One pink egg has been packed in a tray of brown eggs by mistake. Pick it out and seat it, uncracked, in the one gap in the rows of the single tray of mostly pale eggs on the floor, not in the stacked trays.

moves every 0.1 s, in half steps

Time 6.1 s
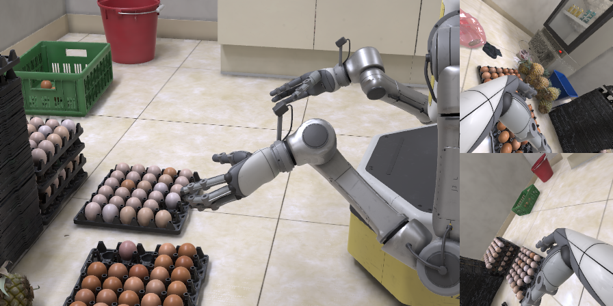C526 R536662671416528454466539586104t509490633i525612635m507613635r489613631e663682683 L485655541418530549543474587104t509510633i525388635m507387635r489387631e600683502

R500498500 L500498500
hold
Lr499511501
Lr499545493
Li501500500r500564468
Lr501555443
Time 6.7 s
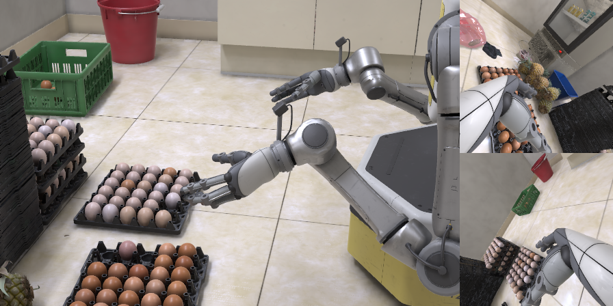C526 R536662671416528454466539586104t509490633i525612635m507613635r489613631e663682683 L485655541418530549543474587104t509510633i525388635m507387635r487431624e600683502

Lr502526449
hold
hold
L499500503498500501500t500498501i500501500r500500497
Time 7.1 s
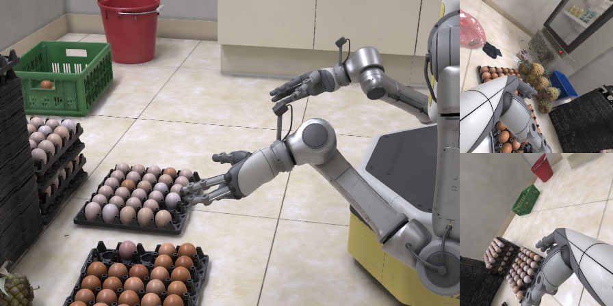C526 R536662671416528454466539586104t509490633i525612635m507613635r489613631e663682683 L485655541418530549543474587104t509510633i526388635m507387635r489457573e600683502

L490508511490506502500t501494501i500504501m500504500
L478518523479512503500t501491501i500508501m500507500
L468526532473516504500t502490500i500510500m500510500
L466528536471516504500t501493500i500511500m500511500e467488480
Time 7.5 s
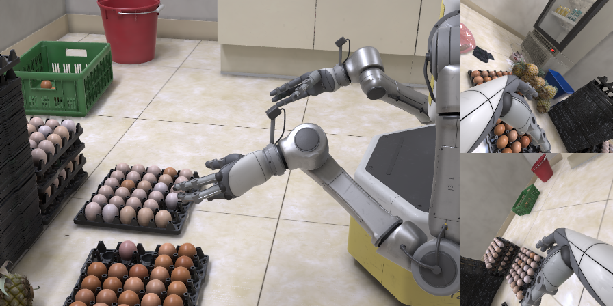C526 R536662671416528454466539586104t509490633i525612635m507613635r489613631e663682683 L481659545421535551549487586091t510502635i526396636m506394635r489457571e596682501

L465528534469518503500i500502499m500505500
L465528534469518503500t500498499i500503500m500505500
L466530536469518503500i500502500
L464530536469518503500i500502500m500502500
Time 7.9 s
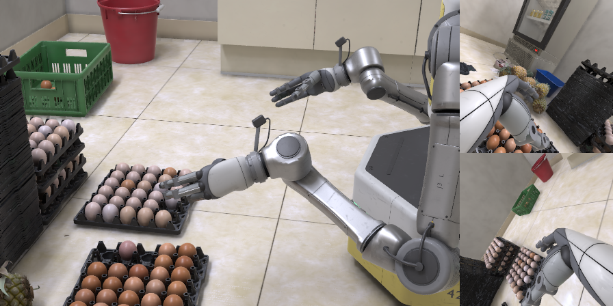C526 R536662670416528454466539586104t509490633i525612635m507613635r489613631e663682683 L473667553427545551560508579079t511497634i526402635m506402635r489457571e588679497

L463530535470518503500t500487500i499506500m500506499r500500498e456484485
L466532536470518503500t500500499i500501500m500501500r501500500e454482486
L467532535469518503500t500496500i500503500m500503500r501500500
L467532535469518503500t499505500i500498500m500498501r500500501
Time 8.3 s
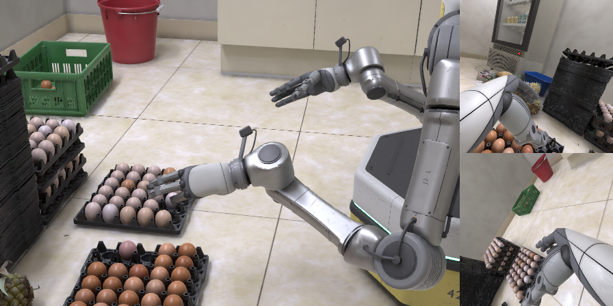C526 R536662670416528454466539586104t509490633i525612635m507613635r489613631e663682683 L465675561432555549570527566072t511493634i525405636m506405635r490457571e579676495

L465532534471520504500i500498500
L467532533470520503500
L467534535469518503500e452482500
L467534535469518503500
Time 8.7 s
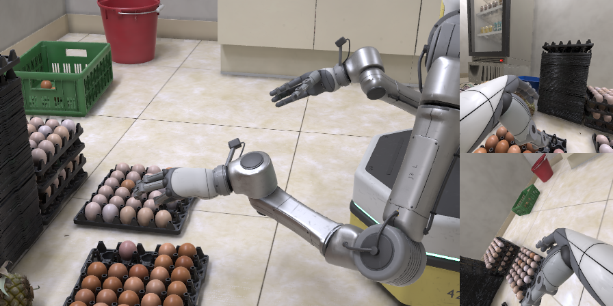C526 R536662670416528454466539586104t509490633i525612635m507613635r489613631e663682683 L458683568437565543577543548075t511495634i525403636m506404636r489457571e569673496

L468536532469518503500
L468536532470518503500
L468538532470518503500
L470538531469518503500
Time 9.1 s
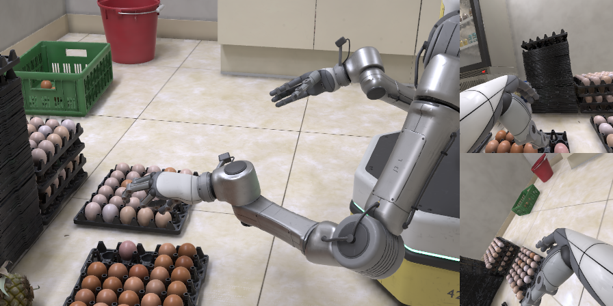C526 R536662670416528454466539586104t509490633i525612635m507613635r489613631e662682683 L451692575441572535581553526075t511495634i525403636m506404636r489457571e560670499

L471542529469518503500e459484517
L473542528470518503500e459484517
L478538523475516503500e466486518
L482530519479514503500e475490518
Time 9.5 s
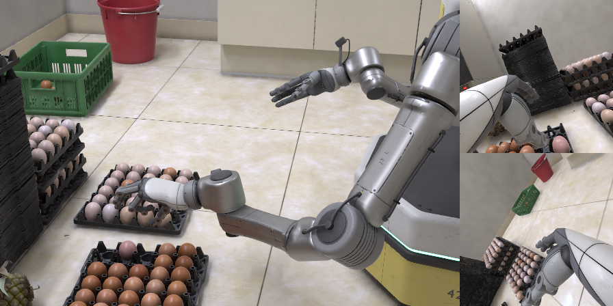C526 R536662670416528454466539586104t509490633i525612635m507613635r489613631e662682683 L445702581443578526581559503075t511495634i525403636m506404636r489457571e551667503

L489516509487508501500
hold
hold
L503498501500500500500
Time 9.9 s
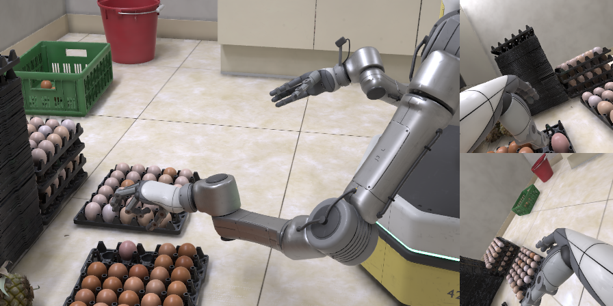C526 R536662670416528454466539586104t509490633i525612635m507613635r489613631e663682683 L443704582443579523581559497075t511495634i525403636m506404636r489457571e549666504

L501502502499500498500t500501500i500501500m500502500
L494518505493500490500t500498500i500504500m500505500
L486536508486498480500
L483548512484498474500i500505500m500505500
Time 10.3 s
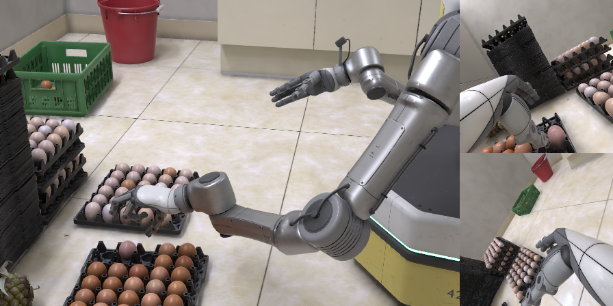C526 R536662671416528454466539586104t509490633i525612635m507613635r489613631e663682683 L442710583452586518586550494070t511494634i525406636m506408636r489457571e546665507

L483554512482496471500t500498500i500505500m500505500
L483556510481496469500m500505500e451476542
L484552509482498471500t500498500i500505500m500505500
L487544506486498478500i500505500m500506500
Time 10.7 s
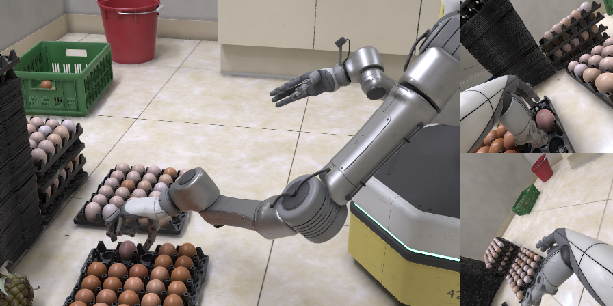C526 R536662670416528454466539586104t509490633i525612635m507613635r489613631e662682683 L439723585471596506595529490063t512492634i525412636m506414636r489457571e537661516

L493538503491498484500t500498500i500505500m500506500
L496528502t500497500i500505500m500506500
L496516502i500505500m500506500
L498508501t501497500i500505500m500506500
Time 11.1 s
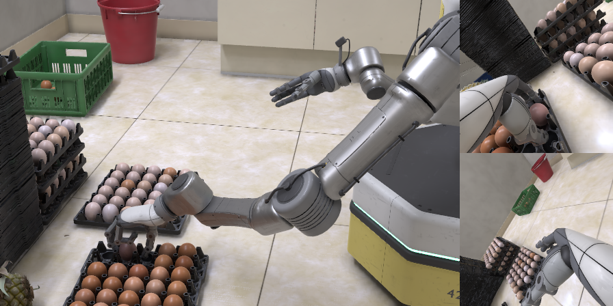C526 R536662671416528454466539586104t509490633i525612635m507613635r489613631e663682683 L438729585476597503596524490053t512489634i525418636m506421636r489457571e535661522

Lt501497500i500505500m500506500
Lt501496500i500505500m500501500
L502500499t501495500i500506500m500500499
Lt501494500i500506500
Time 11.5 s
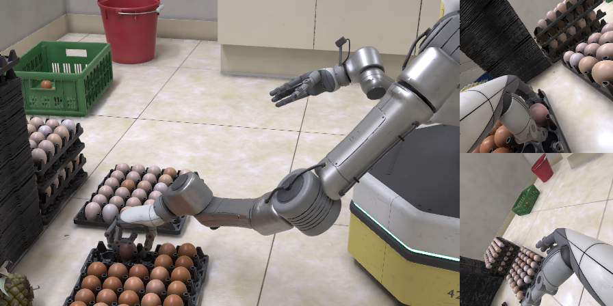C526 R536662671416528454466539586104t509490633i525612635m507613635r489613631e663682683 L438729585475597503596525490047t513484634i525422636m507421636r489457571e535661522

Lt501494499i500501499
Lt501494500
Lt501494500i500500499
hold
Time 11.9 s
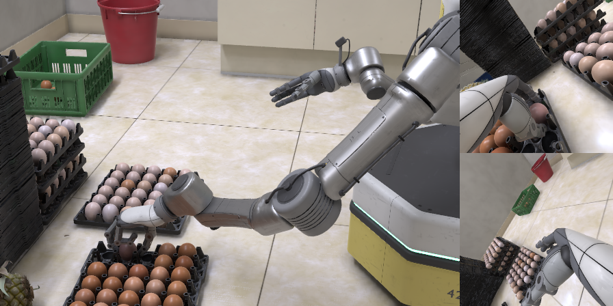C526 R536662671416528454466539586104t509490633i525612635m507613635r489613631e663682683 L438729585476597503596525490040t514477634i525421635m507421635r489457571e535661522

Lt501495500i500499500
Lt500498500i500501500
Lt500495499i500503500m500504499r500500499
Lt500491498i500506499m500506498r500500497
Lt501489497m500507498
Lt501489498i499507499r500500497
Lt500489498r500500497
Lt500490498r500500497
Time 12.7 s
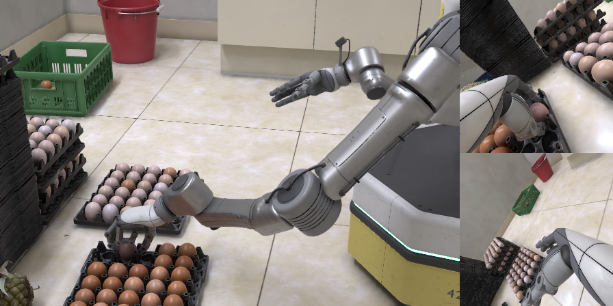C526 R536662671416528454466539586104t509490633i525612635m507613635r489613631e663682683 L438729585476597503596525490038t514475634i525421635m507421635r489457567e535661522

Lt500489498r500500497
Lt500489498i500506499r500499497
Lt500489498r500499497
Lt500489498r500499497
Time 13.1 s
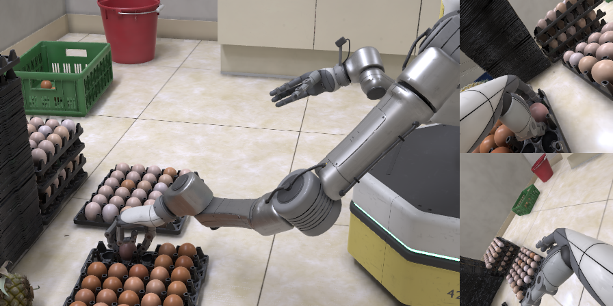C526 R536662671416528454466539586104t509490633i525612635m507613635r489613631e663682683 L438729585476597503596525490037t514475634i526422635m507421635r489456562e535661522

Lt500489498
L500496500t500489498r500499498
Lt500489498
Lt500489498r500498499
Lt500489498
Lt500489498
L502494499t500489498
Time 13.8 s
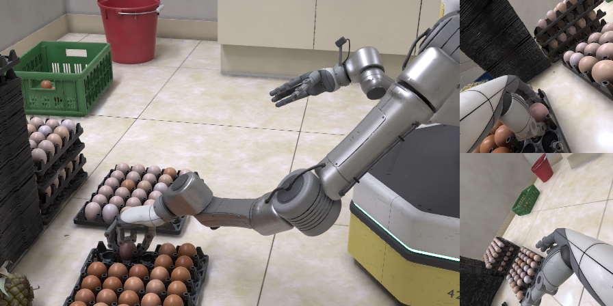C526 R536662671416528454466539586104t509490633i525612635m507613635r489613631e663682683 L438729585476597503596524490037t514475634i526422635m507421635r489453560e535661522

L502490499t500489498
L500484500t500489498
L500476500t500489498
L501464502t500489498
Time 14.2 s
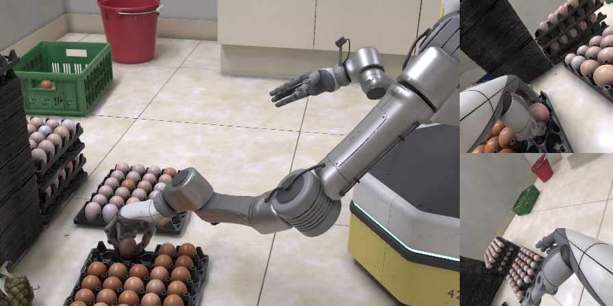C526 R536662671416528454466539586104t509490633i525612635m507613635r489613631e663682683 L438725585476597503596524490037t514475634i526422635m507422635r489453560e535660520

L502452504t500489498e487482482
L506440513501502506500t500489498i499506499e490482478
L515432528501504513500t500489498
L525438550501506517500t500489498
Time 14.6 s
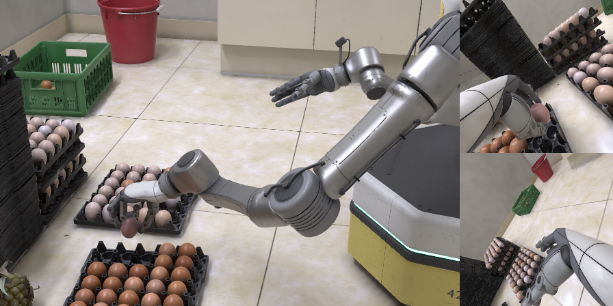C526 R536662671416528454466539586104t509490633i525612635m507613635r489613631e663682683 L440712589469595504594531488037t514475634i526422635m507422635r489453560e533657516

L535454572503506521500t500489498
L542474586504506522500t500489498e516528539
L544486592504506522500t500489498e516528550
L543496595503506521500t500489498e518528558
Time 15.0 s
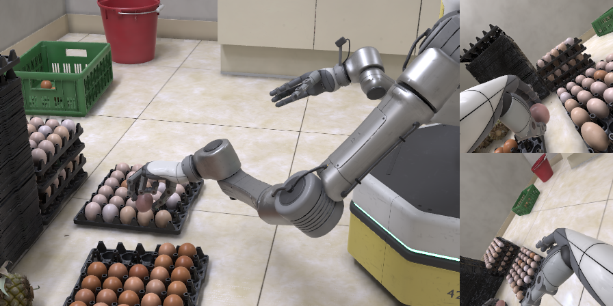C526 R536662670416528454466539586104t509490633i525612635m507613635r489613631e663682683 L448707608455589507588546485037t514475634i526422635m507422635r489453560e536662523

L542504593503506516500t500488498m500505499e518526564
L542510591502504510500t500488498e516522568
L539514585t500488498e513516571
L533518573t500489498e512510565
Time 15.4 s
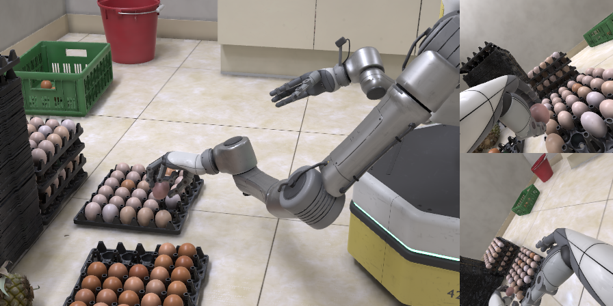C526 R536662671416528454466539586104t509490633i525612635m507613635r489613631e663682683 L457710627449586509584551484036t514475634i526422635m507422635r489453560e540667538

L524520553t500489498
L515516533t500489497
L506506513t500489497
L501500502t500489497
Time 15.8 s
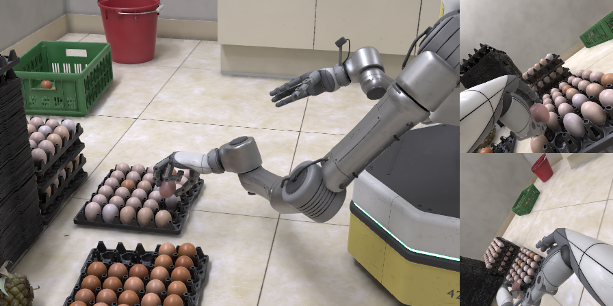C526 R536662671416528454466539586104t509490633i525612635m507613635r489613631e663682683 L459713633450586509584551484037t514475634i526422635m507422635r489453560e542668545

Lt500489498
Lt500489498
L499506498500500496500t500489498
L497524499499500489500t500488498
L496536500497500484500t500488498
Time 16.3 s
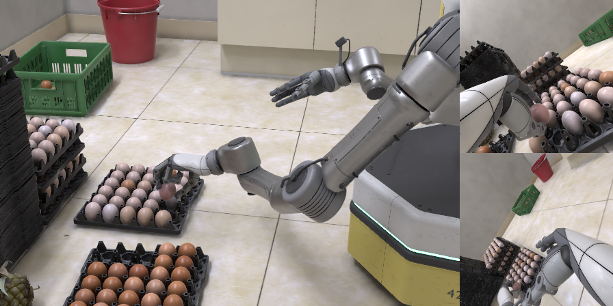C526 R536662671416528454466539586104t509490633i525612635m507613635r489613631e663682683 L459716633453588509586548484037t514475634i526422635m507422635r489453560e542668546

L497538499496500482500t500488498
R502498499 L498536501498502486500t500489498
L498532501500500491500t500489498
L500528500500500496500t500489498
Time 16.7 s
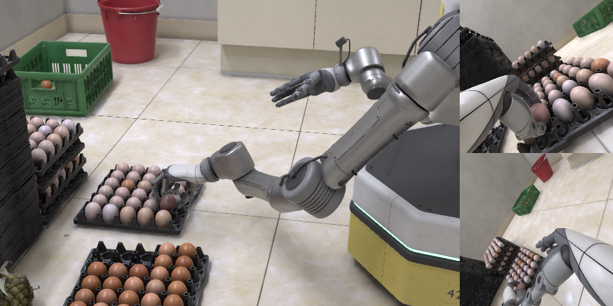C526 R536662671416528454466539586104t509490633i525612635m507613635r489613631e663682683 L459724633463592508591538483037t514475634i526422635m507422635r489453560e542668550

L502522499t500488498
L502516499t500488498
L500510500t500488498
L499506498t500489497
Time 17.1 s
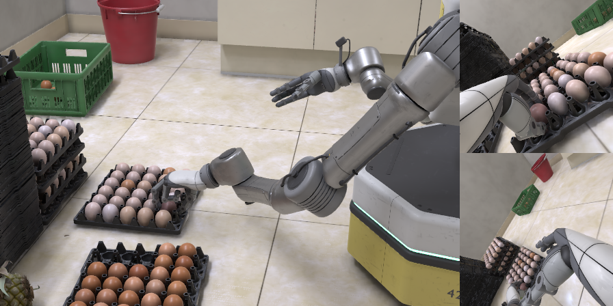C526 R536662671416528454466539586104t509490633i525612635m507613635r489613631e663682683 L459729633463593508591537482036t514475634i526422635m507422635r489453560e543668551

Lt500488497
Lt500488497
Lt500488498
Lt500488498
Lt500494499i499503500m500502500
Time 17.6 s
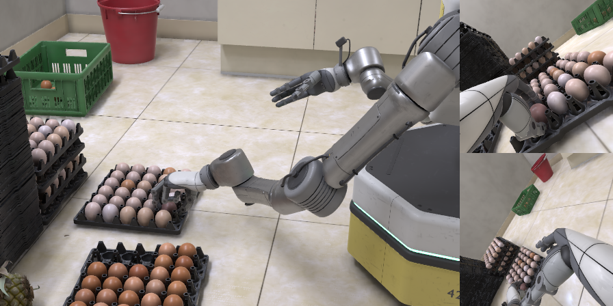C526 R536662671416528454466539585104t509490633i525612635m507613635r489613631e663682683 L459729633463593508591538482037t514475634i526423635m507423635r489453560e543669551

Lt500500499i500499500m500500501
Lt500501500m500499500
L500500500
Lt500501500i500499500m500499499
Li500498500m500498500
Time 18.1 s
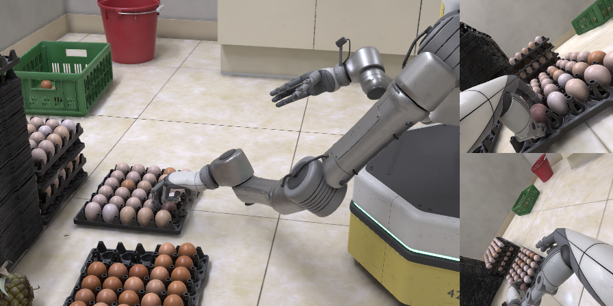C526 R536662671416528454466539585104t509490633i525612635m507613635r489613631e663682683 L459729633463593508591538482039t514477634i526421635m507421635r489453560e543668551

Lt500502500i500498500m500498500
hold
L500496500t500503500
L502490499e493496494
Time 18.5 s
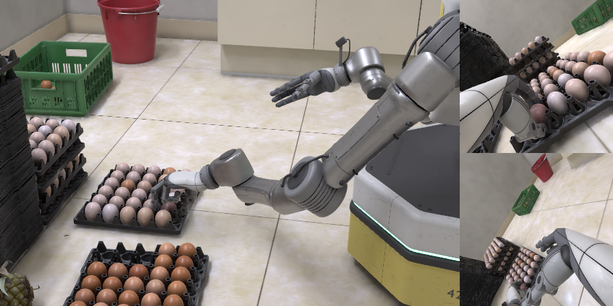C526 R536662671416528454466539585104t509490633i525612635m507613635r489613631e663682683 L459729633463593508591537482042t514478634i526419635m507420635r489453560e543669551

L504478498
L506466499r500502505
L513454499502500504500r500503507
L520438495506502508500r500502508
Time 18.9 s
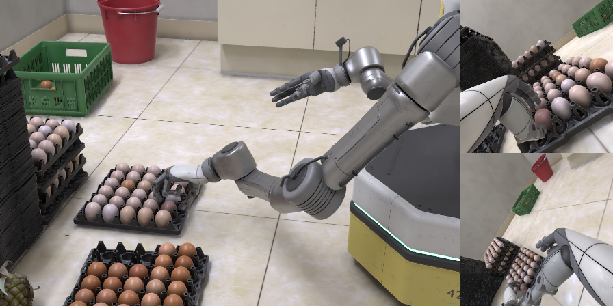C526 R536662671416528454466539585104t509490633i525612635m507613635r489613631e663682683 L461722633462592508591539483044t514480634i526419635m507419635r489455564e542668547

L533430491508504514500r500501506
L550426490513506518500e515514441
L564432486514506522500r500500502e523516439
R500498500 L571442483514504522500r500500501e531520444
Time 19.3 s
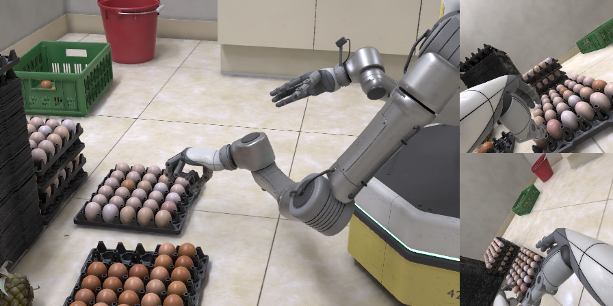C526 R536662671416528453466539585104t509490633i525612635m507613635r489613631e663682683 L470707631451586517584551483044t514480634i526419635m507419635r489456570e546671535

L566458485513504518500e532518455
L552472489508504514500
L532484494506502508500
L514494498504502505500
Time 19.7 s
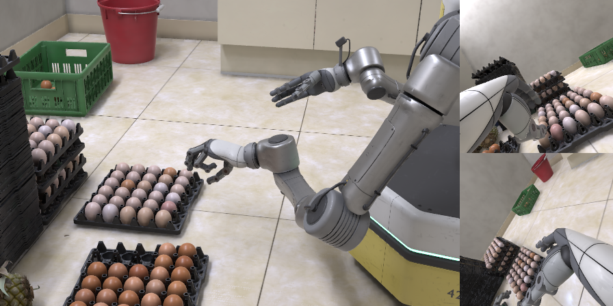C526 R536662671416528454466539585104t509490633i525612635m507613635r489613631e663682683 L481700629443579524578561485044t514480634i526419635m507419635r489456571e551674528

hold
hold
hold
hold
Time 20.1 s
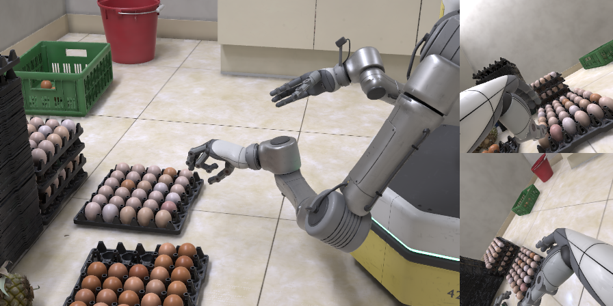C526 R536662671416528454466539585104t509490633i525612635m507613635r489613631e663682683 L482700629443578525577562485044t514480634i526419635m507419635r489456571e552674527

hold
hold
hold
hold
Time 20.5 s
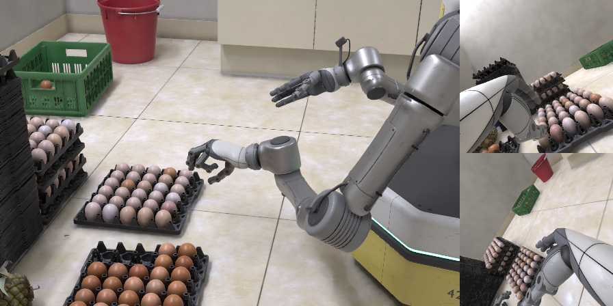C526 R536662671416528454466539585104t509490633i525612635m507613635r489613631e663682683 L482700629443578525577562485044t514480634i526419635m507419635r489456571e552674527

hold
hold
hold
hold
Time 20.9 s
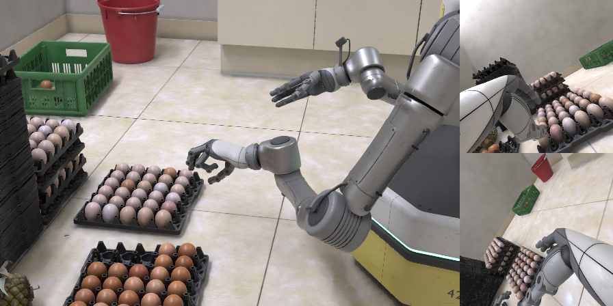C526 R536662671416528454466539585104t509490633i525612635m507613635r489613631e663682683 L482700629443578525577562485044t514480634i526419635m507419635r489456571e552674527

done
